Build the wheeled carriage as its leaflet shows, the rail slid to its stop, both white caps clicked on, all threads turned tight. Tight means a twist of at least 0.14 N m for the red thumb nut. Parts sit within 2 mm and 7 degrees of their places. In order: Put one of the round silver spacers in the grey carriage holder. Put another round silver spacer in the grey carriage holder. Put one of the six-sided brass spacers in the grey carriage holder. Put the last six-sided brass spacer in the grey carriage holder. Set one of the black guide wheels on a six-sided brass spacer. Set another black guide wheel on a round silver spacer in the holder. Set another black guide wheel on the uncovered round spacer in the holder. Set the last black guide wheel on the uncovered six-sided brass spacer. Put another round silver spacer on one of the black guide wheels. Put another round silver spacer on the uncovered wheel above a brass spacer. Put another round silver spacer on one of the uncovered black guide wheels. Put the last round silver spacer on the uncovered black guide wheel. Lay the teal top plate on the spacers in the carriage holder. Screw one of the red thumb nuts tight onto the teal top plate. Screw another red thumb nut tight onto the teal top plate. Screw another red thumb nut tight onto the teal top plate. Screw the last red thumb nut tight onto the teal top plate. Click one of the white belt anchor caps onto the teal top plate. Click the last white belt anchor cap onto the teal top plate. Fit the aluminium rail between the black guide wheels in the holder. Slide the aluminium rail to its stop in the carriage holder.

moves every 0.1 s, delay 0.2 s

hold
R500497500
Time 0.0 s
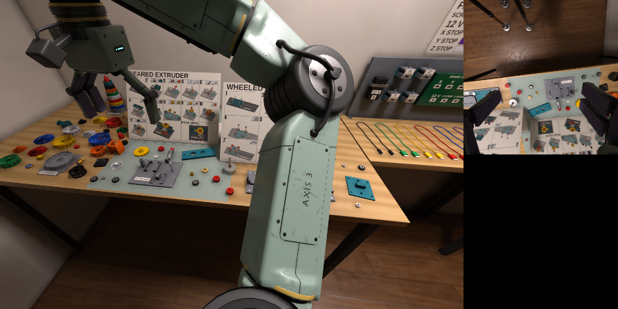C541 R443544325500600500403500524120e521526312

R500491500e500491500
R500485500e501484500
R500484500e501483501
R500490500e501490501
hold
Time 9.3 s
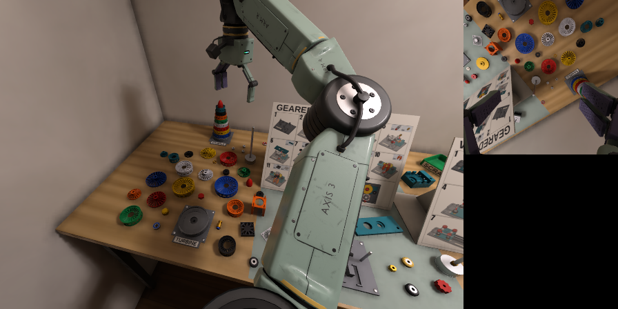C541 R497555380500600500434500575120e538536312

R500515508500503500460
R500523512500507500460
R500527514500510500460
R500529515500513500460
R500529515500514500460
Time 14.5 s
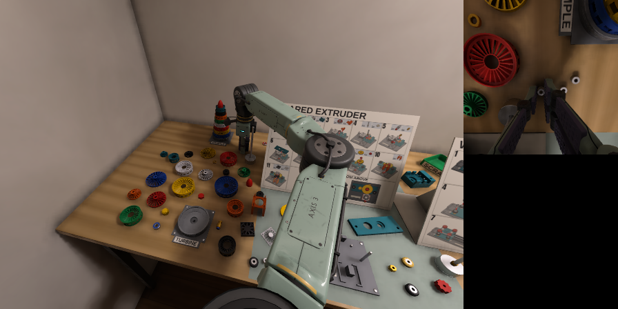C541 R507625402500600500523500597011e545568320

R500492500
R500482500
R500467500
R500455499
R500444498
R501438497
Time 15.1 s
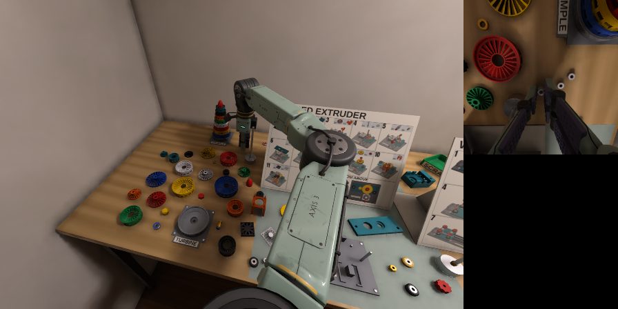C541 R507616402500600500524500597011e544562319

R501437495
R502438493
R504438488
R507442480
R513463464
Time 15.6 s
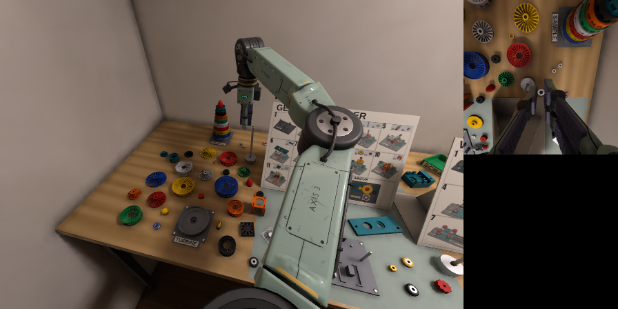C541 R508584399500600500524500597011e538546317

R519485450
R523507444
R525518444499499501500
R526525445
R528526447
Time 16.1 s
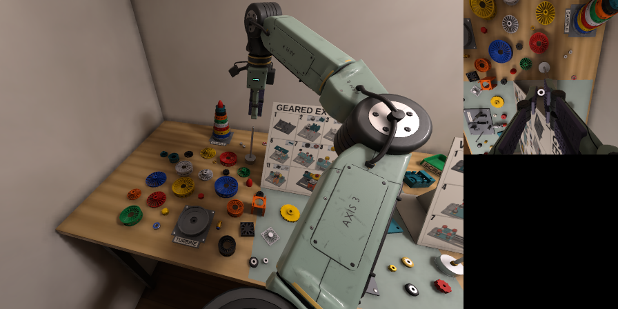C541 R516573378501600502523498597011e559542299

R530528448
R531527450e534515449
R534528450e530516447
R536528451e527519445
R533527458
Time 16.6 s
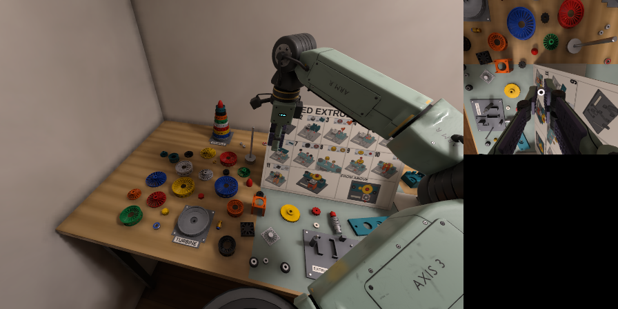C541 R531586351501600501523499597011e578548273

R528526465
R520523476
R511518486
R504511495
hold
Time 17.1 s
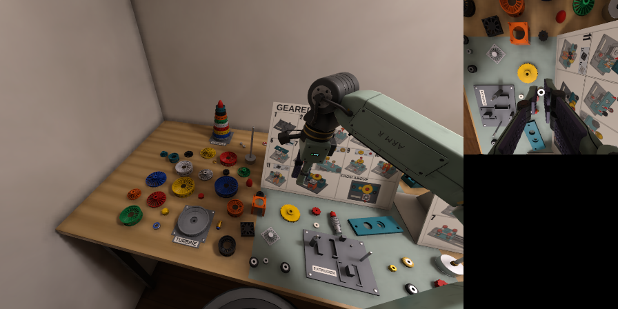C541 R545599334500600501523499597011e586557254

hold
R500500500
hold
B500498500
B499496500
B498492500
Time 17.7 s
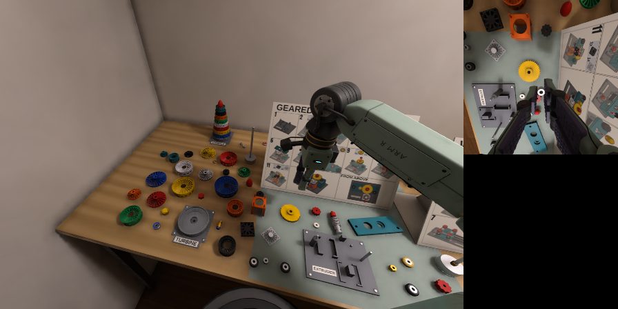C541 R546600333500600500523500597011e586558254

B498489500
B498485500
B497482500
B496479501
B495476501
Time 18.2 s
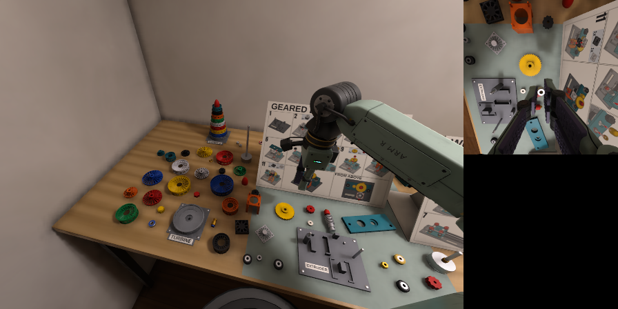C541 R546600333500600500523500597011e586558254

B495474500
B495470500
B495468500
B494466501
B493463501
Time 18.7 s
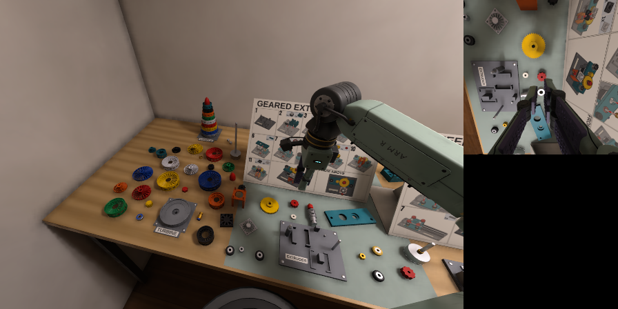C541 R546600333500600501523499597011e586558254

B493461501
B493460500
B492458500
B492456501
B492454501
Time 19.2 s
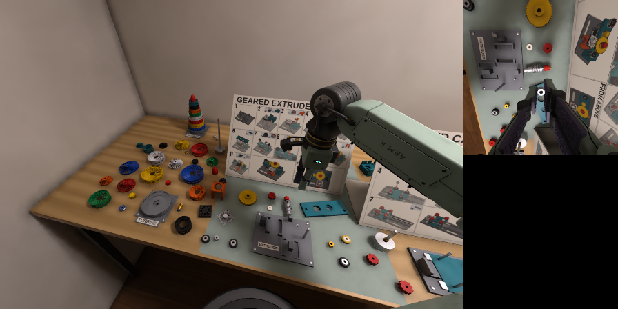C541 R546600333500600500523500597011e586558254

B492454501
B491453501
B491452501
B491452500
B491452500
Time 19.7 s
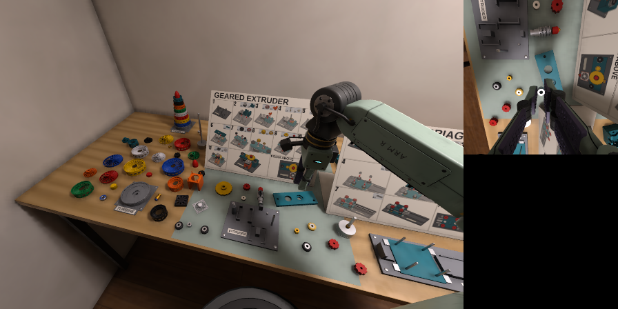C541 R546600333500600501523499597011e586558254

B491452501
B492453501
B492454501
B492453501
B492454501
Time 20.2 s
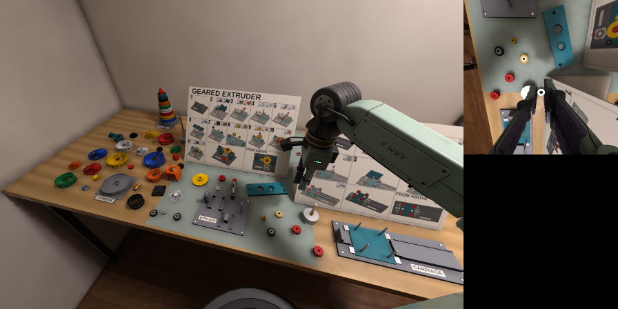C541 R546600333500600501523499597011e586558254

B492456500
B492457500
B492459501
B493461501
B493463501
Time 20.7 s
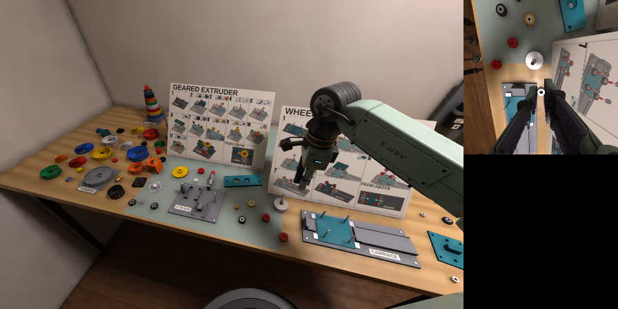C541 R546600333500600501523499597011e586558254

B494466500
B494469500
B495471500
B495473501
B496476501
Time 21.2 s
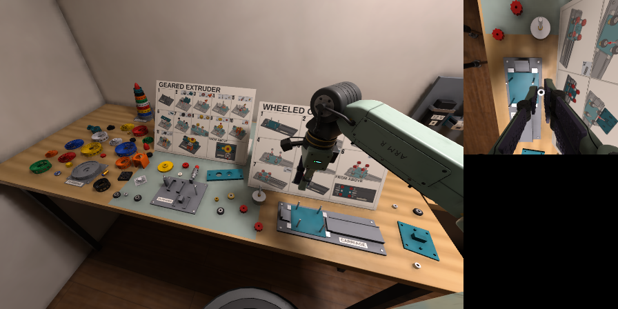C541 R546600333500600501523499597011e586558254

B496479500
B497482500
B497486500
B498489501
B499492500
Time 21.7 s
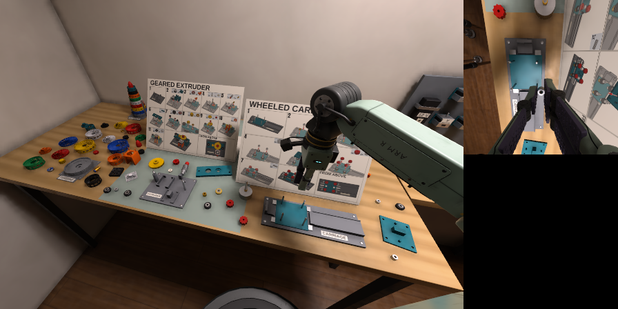C541 R546600333500600501523499597011e586558254

B499495500
hold
hold
hold
hold
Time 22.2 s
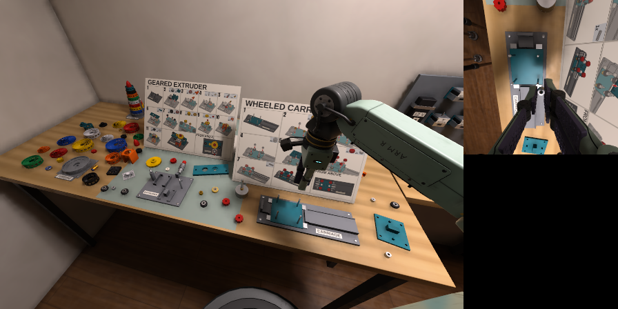C541 R546600333500600501523499597011e586558254

hold
R502504498
R503509496
R505517494500501500500
R505522495
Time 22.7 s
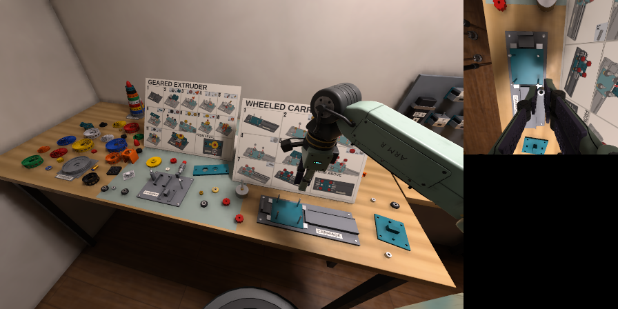C541 R546602332500600500523500597011e587559253

R503521497500501500500
R501515499
R500507499
R500502499
hold
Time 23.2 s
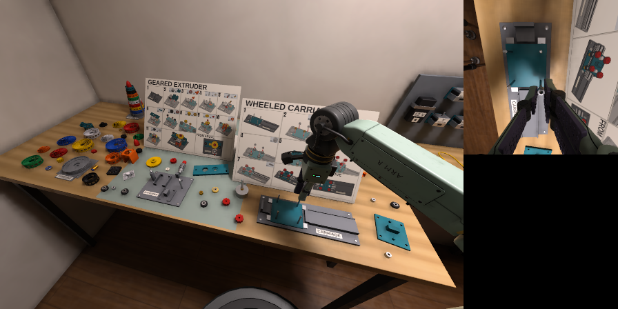C541 R548611330500600501524500597011e588563250

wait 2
R500501501
R500503501
R500505500
R500505500
R500506500
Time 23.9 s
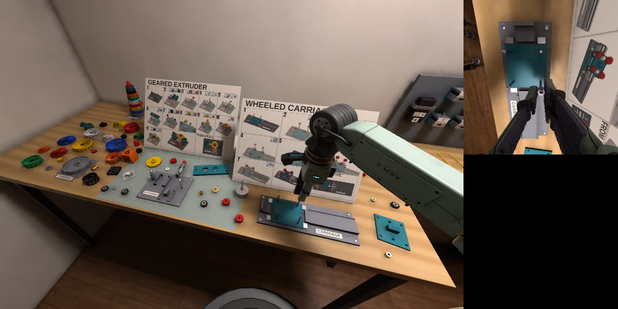C541 R548612331500600501524499597011e588564250

R499506500
R500507500
R500506500
R500505500
R500506500
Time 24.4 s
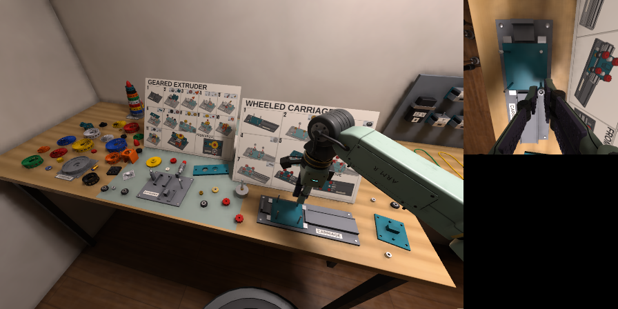C541 R548615330500600501524499597011e588565250

R500506500
R500505500
R500505500
R500506500
R500506500
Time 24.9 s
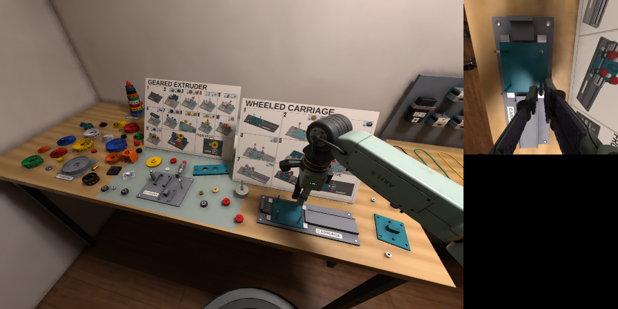C541 R548617331500600501524499597011e588567250

R500505500
R500505500
R500506500
R500506500
R500506500
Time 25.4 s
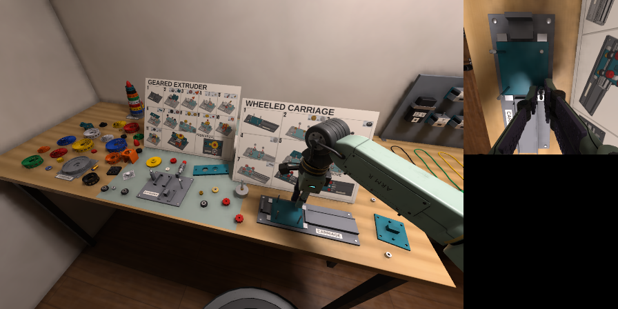C541 R548620330500600501524499597011e589568250

R500505500
R500504500
hold
hold
R500501500500500500510
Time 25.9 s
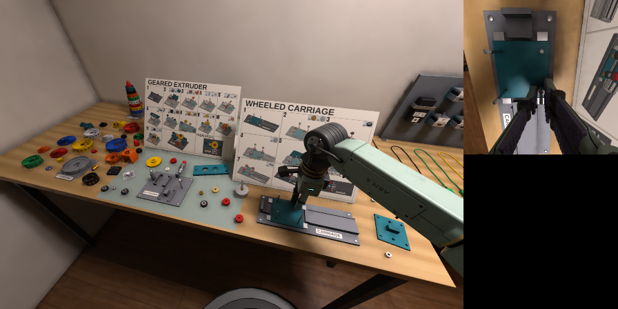C541 R548622331500600501524499597011e589569250

R500501500500500500508
hold
hold
R500496500
R500488500
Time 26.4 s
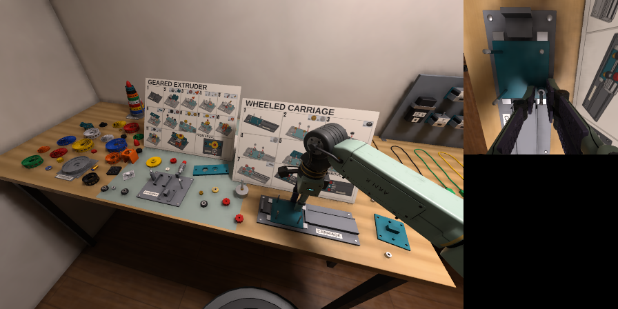C541 R548623330500600501524499597019e589569250

R501476500500500500506
R502462500
R514457502500499500500
R533462504500498500500e495474490
R550474505499497500500e495477487
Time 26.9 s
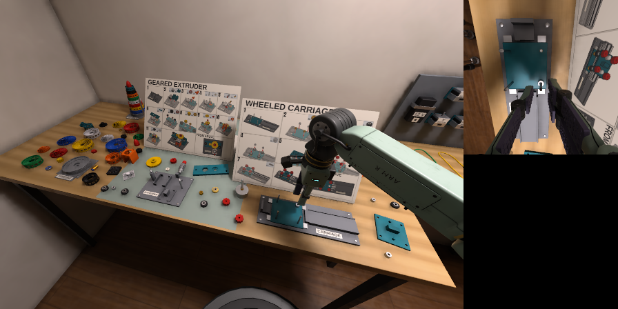C541 R550609331500600501523499597025e588563250

R559486506500496500500e498491490
R562496507500495500500
R565500507500495500500
R566501507500495499500
R564501507500495499500
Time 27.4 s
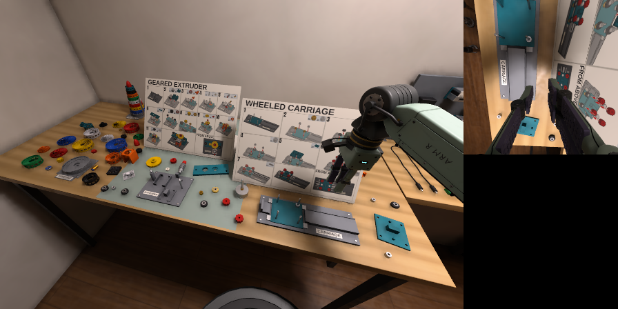C541 R579601334499600500516500599025e587559246

R563506507500496499500
R562514507500496499500
R553526505500496499500
R536537504500497498500
R521540503501498498500
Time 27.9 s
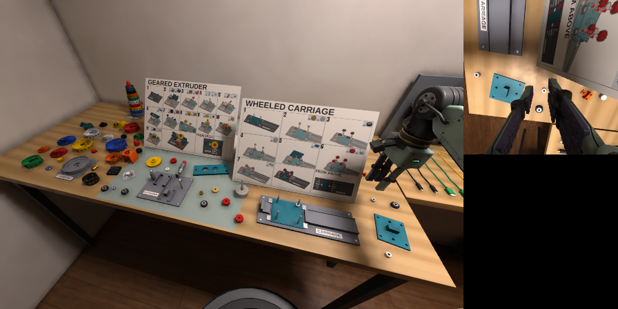C541 R610606337498600500509500600025e587563252

R509532502
R503519500
R500508500
hold
hold
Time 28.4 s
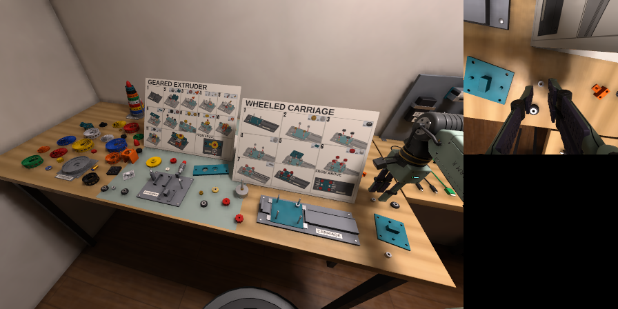C541 R615619338500600501507499600025e589569252

R498507501
R497513501
R497516501
R499515500
R499510500
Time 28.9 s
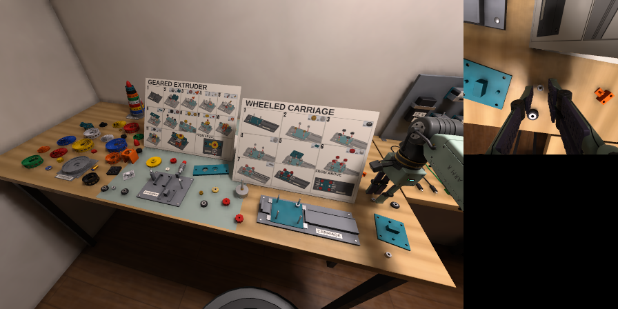C541 R614623338500600501507499600025e589571252

hold
hold
R500499500500500500483
hold
hold
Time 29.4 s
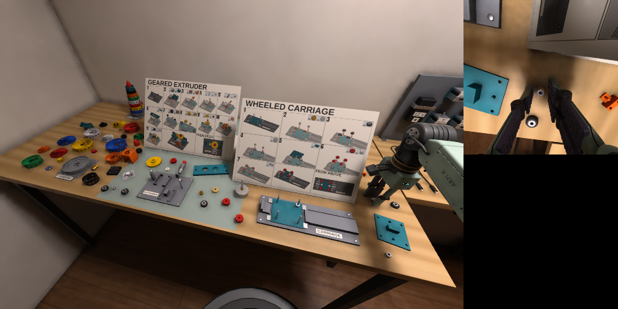C541 R614626338500600501507499600024e589573252

hold
hold
hold
R500500500500500500496
R500500500500500500504
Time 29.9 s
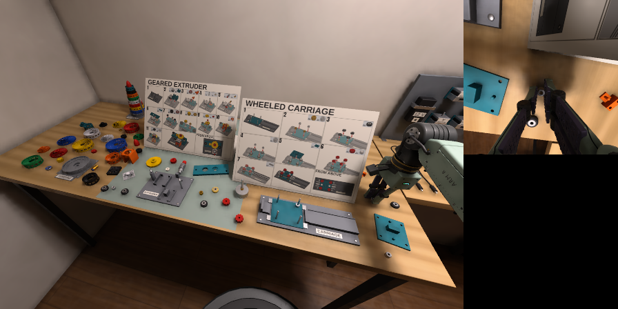C541 R614626338500600501507499600011e589573252

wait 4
R500493500
R500483500
R497469500
R493460499499501500500
R481454499499502500500
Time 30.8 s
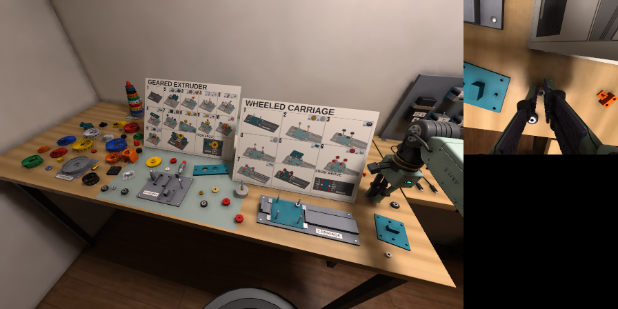C541 R614621338500600501507499600011e589569252

R467455499500503500500
R453468498500503500500
R444484497500504501500
R438495497499504501500
R437499497499504501500
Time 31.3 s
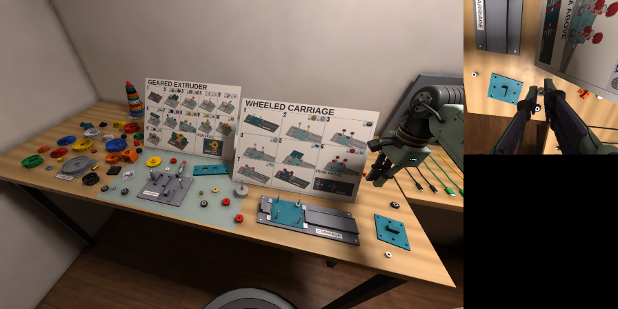C541 R599601338501600501511499599011e587559249

R437501497500504501500
R436501497500504502500
R436501497500504502500
R437501497500504501500
R437503498500503501500
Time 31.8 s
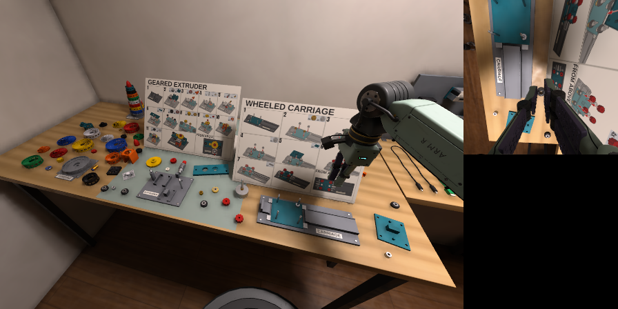C541 R567600336501600500518499598011e586556250

R437505498500503501500
R447514498
R458522498500502501500
R475524499
R488520500
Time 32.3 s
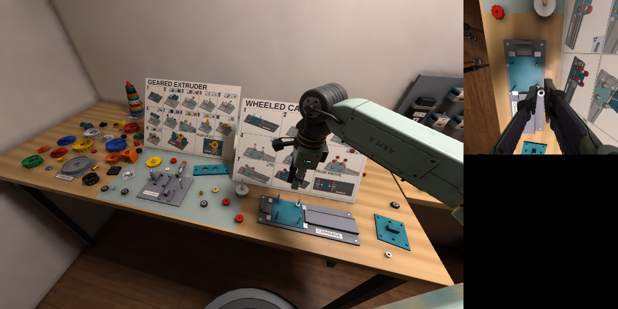C541 R537604334501600500523499597011e584553259

R497511500
R499504500
hold
hold
hold
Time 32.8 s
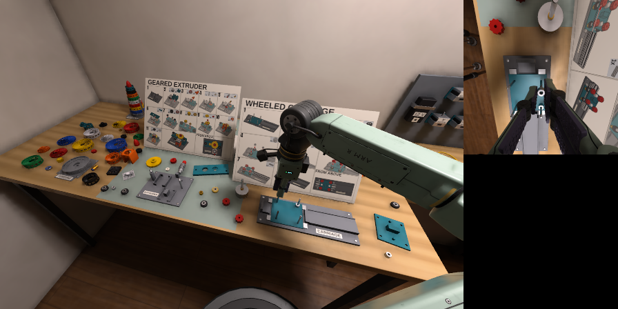C541 R532611334500600501524499597011e584555260

hold
R499501500
R499503501
R500505500
R500506500
R500506500
R500505500
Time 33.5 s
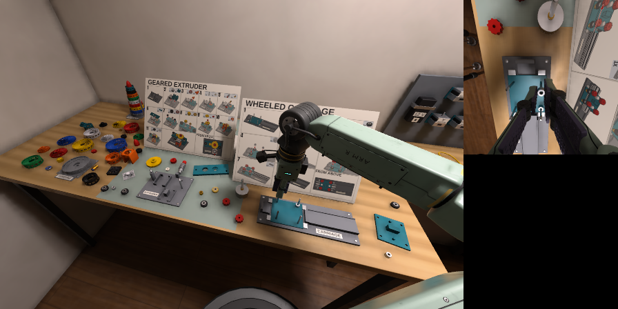C541 R532613334500600500524499597011e585556261

R500506500
R500506500
R500506500
R500505500
R500505500
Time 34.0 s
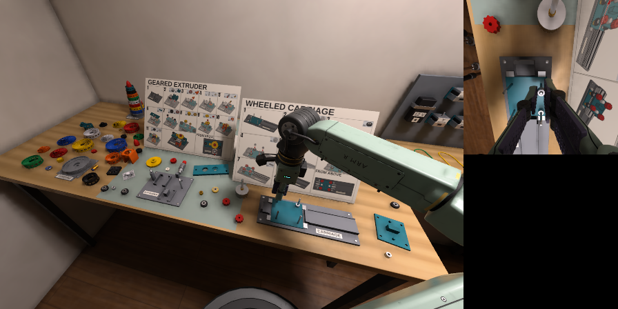C541 R532616334500600501524500597011e585557261

R500505500
R500506500
R500506500
R500505500
R500505500
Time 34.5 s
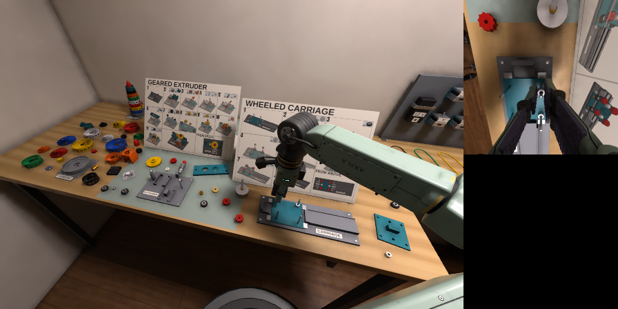C541 R532619334500600501524500597011e585558261

R500505500
R500506500
R500506500
R500505500
R500505500
